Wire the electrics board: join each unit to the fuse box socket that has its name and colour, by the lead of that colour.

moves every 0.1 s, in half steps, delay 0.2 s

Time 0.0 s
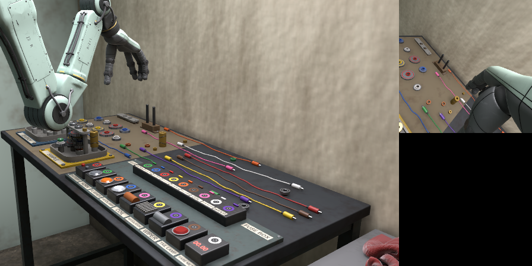C516 R438554599500600500557500582115t519487648i527625649m505626650r484626645e399567531

hold
B500500505
B500500517
B500500532
R497500501 B500500543
R496500503 B500500549
B500500547
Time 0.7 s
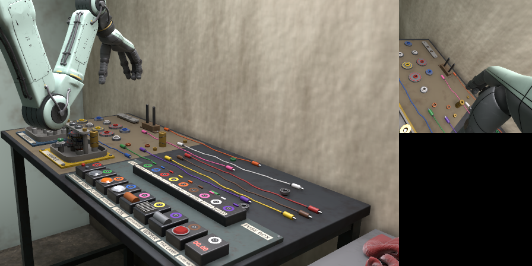C516 R431554603500600500552500586115t519487648i527625649m505626650r484626645e397567532

B500500539
B500500526
B500500511
R504500497
hold
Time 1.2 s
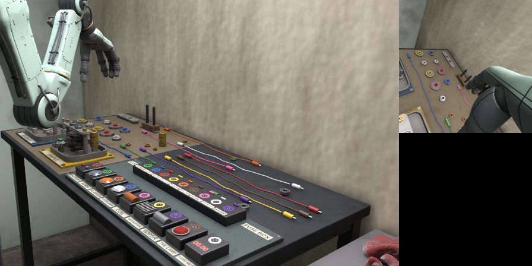C516 R414554611500600500539500592115t519487648i527625649m505626650r484626645e390567535

hold
hold
hold
Rm500499500
Ri498500500m500482499r500490501
Ri495500500m500452485r500456495
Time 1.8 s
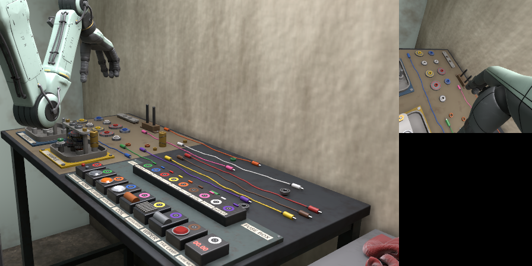C516 R414554611500600500539500592115t519487648i527625649m505626650r484626645e390567535

Ri493500499m502436458r502427464
Rm503450445r503438441
Rm503477458r503470447
Rr501494472
Rm500499494r500500489
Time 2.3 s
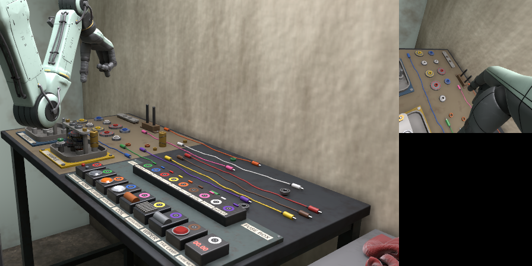C516 R414554611500600500539500592084t519487647i520625648m507555601r486549599e390567535

Rm500499498r500501494
hold
Rr500500499
hold
B499500500
B493500500
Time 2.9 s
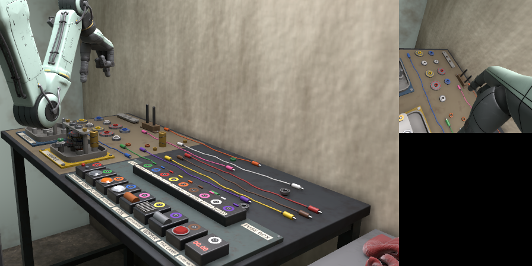C516 R414554611500600500539500592083t520487647i520625648m508552590r486549580e390567535

B483500500
B478500500
B484500500
hold
hold
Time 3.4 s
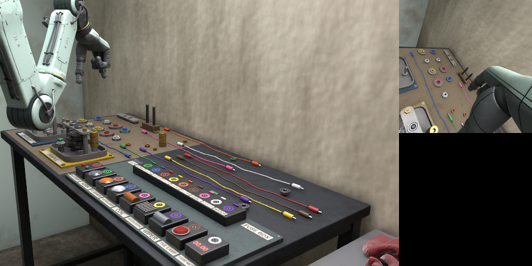C516 R411554604500600500539500592083t520487647i520625648m508552590r486548580e387567530

hold
hold
hold
hold
hold
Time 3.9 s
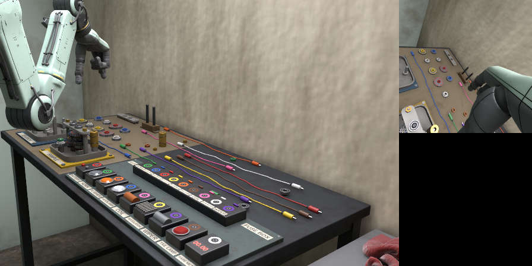C516 R412554604500600500539500592083t520487647i520625648m508552590r486548580e387567529

hold
hold
hold
hold
hold
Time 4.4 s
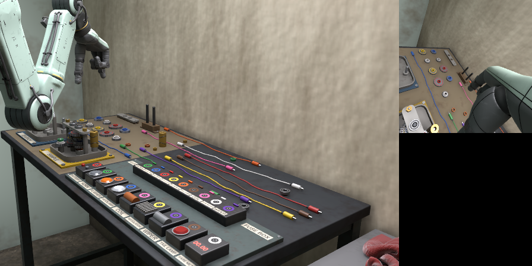C516 R411554604500600500539500592083t520487647i520625648m508552590r486548580e387567528

hold
R509514500496510496500t500501500i500495501
R518528496491520491500t500504501i500489502
R523534494487524487500t500507501i500487501
R529534492485526486500t500509501i500488501
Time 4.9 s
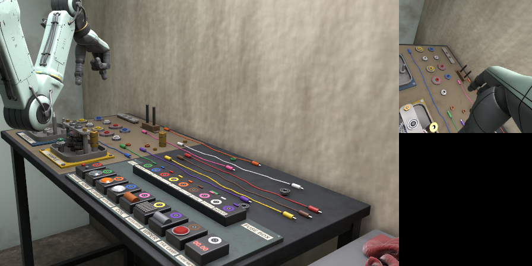C516 R413556604502600498544501590080t520488648i520622649m508552590r486548580e386567528

R535532493485528486500t500510500i500490500
R538528492485528486500t500511500i500490500
R540522491486528484500t500511500i500489500
R540520491486528484500t500511500i500489500
R540522491485528486500t500511500i500489500
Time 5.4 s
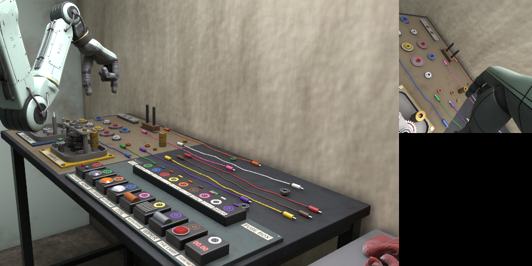C516 R422564601512598482566506575056t520503649i520603650m508552590r486548580e384568528

R540526491485528486500t500511500i500489500
R537532494486528484500t500510500i500489500
R530538495486528484500t500510500i500489500
R524542496486528484500t500510500i500495500
R521546497487528487500t500510500i500495500
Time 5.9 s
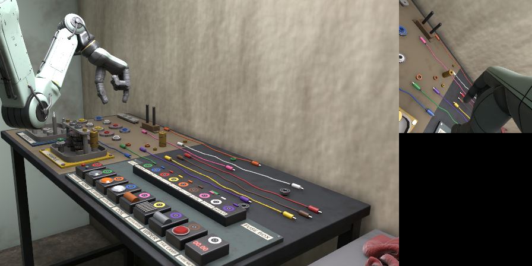C516 R433572598518592464585504553031t520519649i520585650m508552590r486548580e384567531

R516550499487528487500t500506500i500499500
R513550500485528486500t501508498i502488497m500500499r500500498
R513550502485528486500t499500500i500499500m500501500r500500499
R511552501487526487500t500502500r500500501
R512562499490522488500t500506499i500497499m500500499r500501500
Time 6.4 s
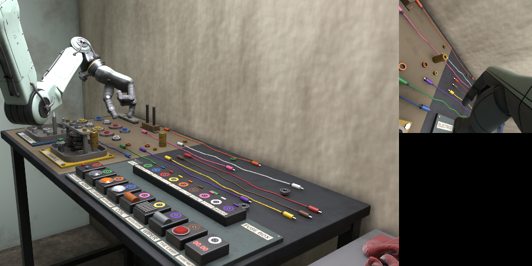C516 R438585596517583447596498527012t520532648i521575649m508552589r486548579e384565535

R513572497493516492500t502520495i503481494m500499496r500500497
R510574498497508496500t500500501i500502500m500499500r501500500
R505566498t499494502m500500502r500500501
R503540499r500500502
R501512498
